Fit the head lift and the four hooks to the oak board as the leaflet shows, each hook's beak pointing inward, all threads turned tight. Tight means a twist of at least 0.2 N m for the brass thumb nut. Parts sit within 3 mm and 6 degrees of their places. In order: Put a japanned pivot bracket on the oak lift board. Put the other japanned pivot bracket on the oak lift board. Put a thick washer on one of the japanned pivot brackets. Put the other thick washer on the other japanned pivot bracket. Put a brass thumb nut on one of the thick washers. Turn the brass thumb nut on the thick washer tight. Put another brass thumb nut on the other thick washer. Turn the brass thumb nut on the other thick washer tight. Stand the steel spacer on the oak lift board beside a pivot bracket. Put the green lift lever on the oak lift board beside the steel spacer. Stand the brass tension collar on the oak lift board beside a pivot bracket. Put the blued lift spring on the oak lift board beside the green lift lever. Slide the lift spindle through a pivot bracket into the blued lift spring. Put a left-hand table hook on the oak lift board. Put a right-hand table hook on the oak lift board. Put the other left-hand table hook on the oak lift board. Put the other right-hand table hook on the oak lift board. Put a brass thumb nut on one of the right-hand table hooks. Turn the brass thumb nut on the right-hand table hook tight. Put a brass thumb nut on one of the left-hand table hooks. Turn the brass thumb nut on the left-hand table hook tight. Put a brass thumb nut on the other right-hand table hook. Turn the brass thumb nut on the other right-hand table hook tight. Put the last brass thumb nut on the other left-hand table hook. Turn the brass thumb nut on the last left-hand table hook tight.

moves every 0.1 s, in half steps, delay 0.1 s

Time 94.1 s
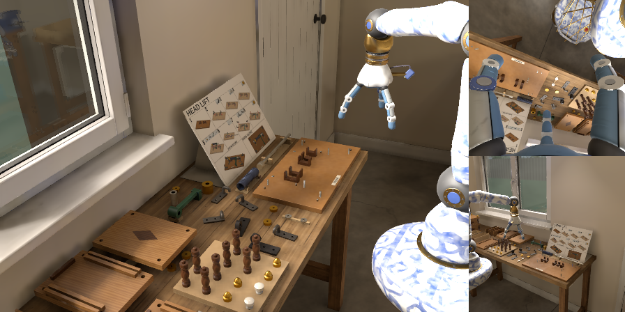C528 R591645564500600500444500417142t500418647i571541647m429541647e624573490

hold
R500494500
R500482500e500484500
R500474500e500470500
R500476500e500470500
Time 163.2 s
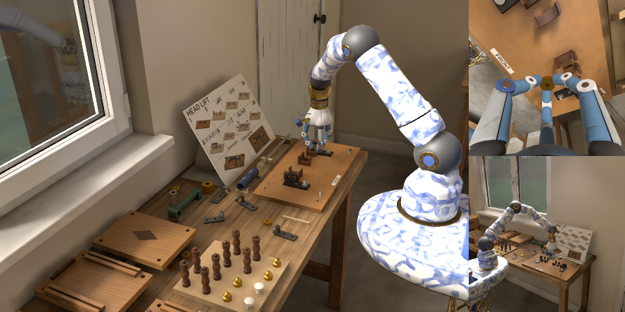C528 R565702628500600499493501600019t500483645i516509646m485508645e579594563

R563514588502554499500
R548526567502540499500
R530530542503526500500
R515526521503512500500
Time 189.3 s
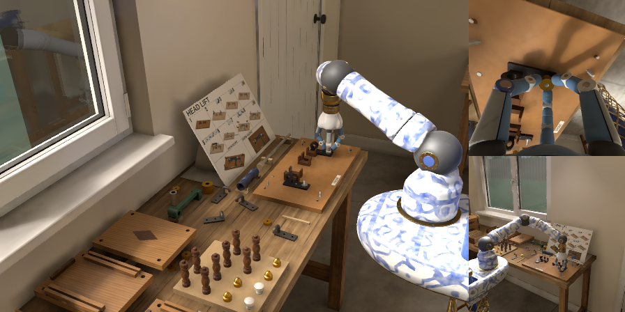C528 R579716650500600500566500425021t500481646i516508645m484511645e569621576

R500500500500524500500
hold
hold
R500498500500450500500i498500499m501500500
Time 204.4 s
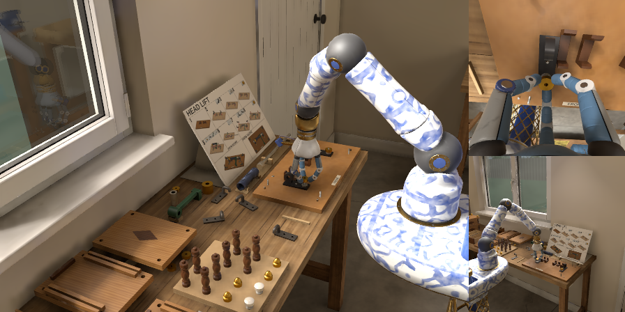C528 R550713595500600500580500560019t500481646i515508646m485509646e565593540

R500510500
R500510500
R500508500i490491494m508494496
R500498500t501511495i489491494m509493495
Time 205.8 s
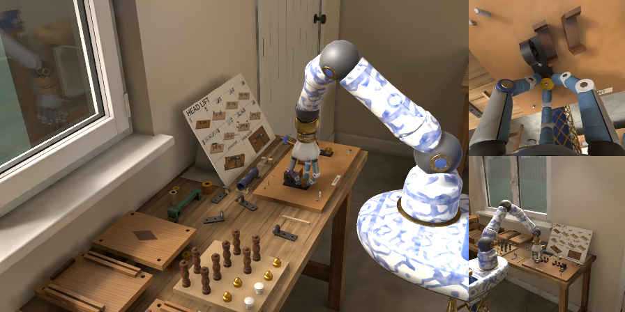C528 R551715595500600500600500507020t500481647i516507646m485509646e560596537

R502502499502608499500t500500499i500501500m499500500
R502502499502568499500t500499500i501501500m499501500
Rt500499500i502501500m498501500
Rt500499500i502502500m498501500
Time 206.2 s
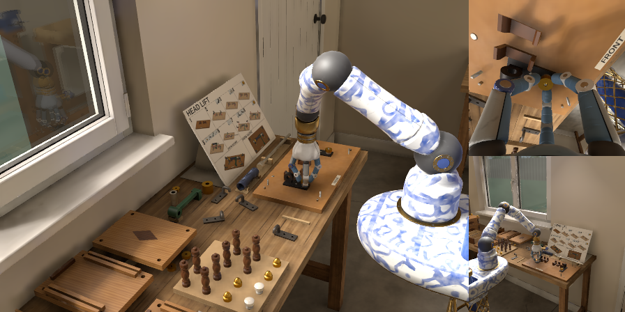C528 R551716595500600500579500438023t500479647i517508647m484509646e555601532

Rt500498500i502502500m497501500
R500500500500492500500t500498499m498501500
R498498501500452500500i501501500
R497496503500408500500t500500499i501501500e517484517
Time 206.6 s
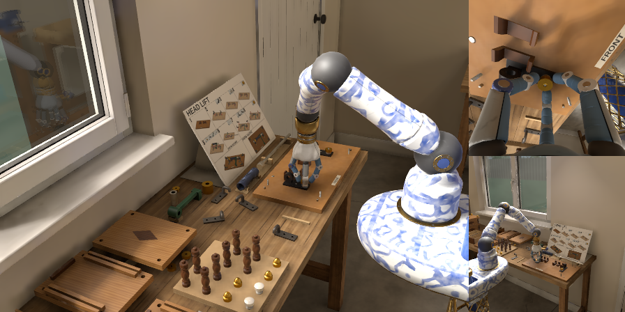C528 R551716595500600500579500439028t500477647i519510647m481511646e555601532

R498498501500388500500t500501500i501501500
R502502499500384500500t500502500i497499500m502499500
R503500500500384500500t500504500i495498500m504498500
R501498502500400500500t500504500
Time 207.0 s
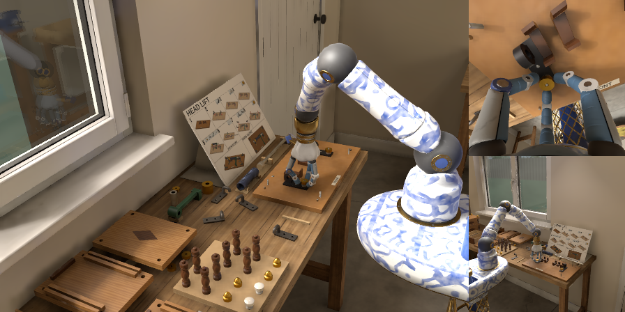C528 R551716595501600500599499513028t500477646i519510647m481511646e560597537

R500500500500482500500t500504500i499500500
R499500498498570501500t500503498i495495497m504498498
R499500498500610500500t500507496i490492494m509495495
R500500500500616500500i489494494
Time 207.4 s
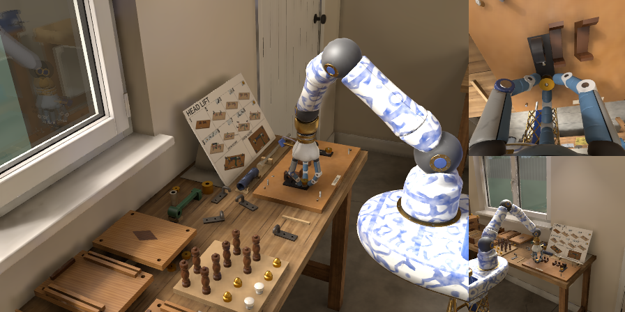C528 R551716595500600500596500528022t500480646i517510647m485509646e562596538

R498500501500616500500t500502500i497499499m502498499
R498498501500600500500t500499501i502502501m498500501e471528475
R500498500500518500500t500498501i503502501m498501501
R500498500500430500500t500497500i503502500m498500500
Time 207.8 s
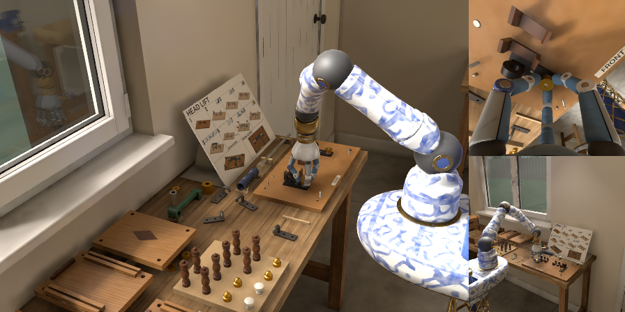C528 R550716595500600500585500447022t500480646i516509647m485510646e555601532

R503498500500390500500t500497500i503502500m497501500
R502500499500384500500t500503500i497498500m501498500
R502502499500384500500m502498500
R501500502500400500500t500505500
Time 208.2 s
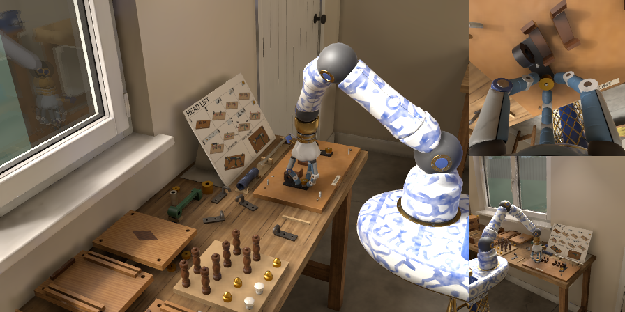C528 R551716595501600500599499513027t500478647i519511647m483510646e560597537

R501498502500482500500t500502499i496497498m503498499
R499500498500570500500t500507497i491493495m508495496
R499500498500610500500t500512494i486491491m513492492
R497500500500618500500t500509496i489494494m509494495
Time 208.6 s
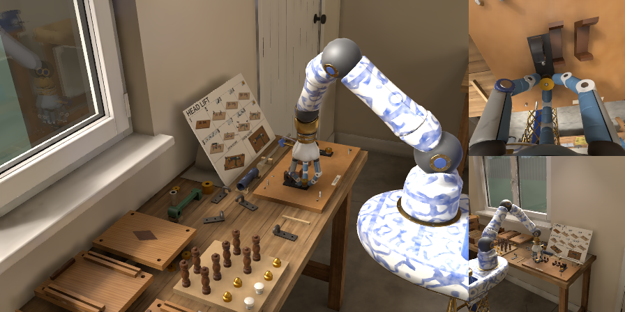C528 R551716595501600500592499538021t500480647i516509647m485509646e562596538

R498500501500616500500t500502499i497498499m502498499e467530470
R498498501500600500500t500498501i501501501m498500501
R500498500500518500500t500498501i502501501m498501501
R501498502500430500500t500497500i502501500m498501500
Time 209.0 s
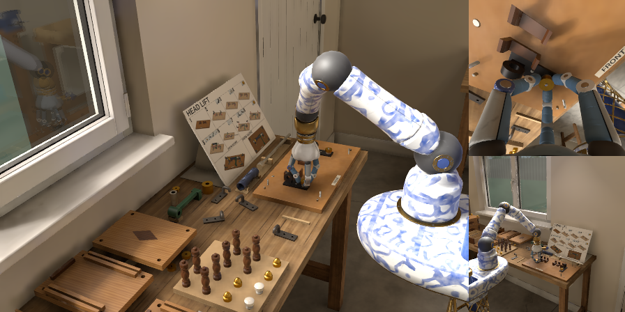C528 R550716595500600500585499447022t500480647i516510647m485510646e555601532

R501498502500390500500t500497500i503501500m497501500
R502500499501382502500t500505499i497498499m501498500
R502500499501384502500t500506498i493496497m505496498
R503500500500400500500t500510496i487493494m511493495
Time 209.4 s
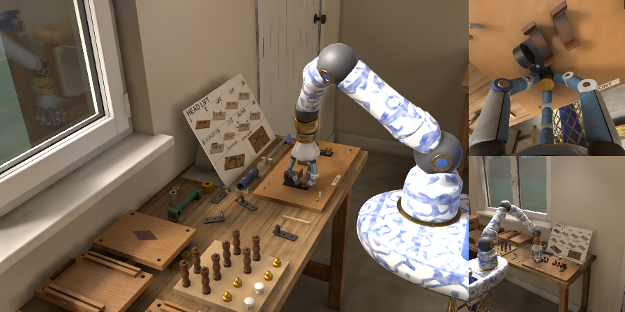C528 R551716595500600500599500513026t500478647i518510647m483510646e560597537

R500500500500482500500t500512494i485490491m514492492
R499500498500570500500t500511495i486490492m513493493
R499498498500610500500t500507497i491493495m508495496
R498498501500616500500t500506498i493494496m506496497e466528469
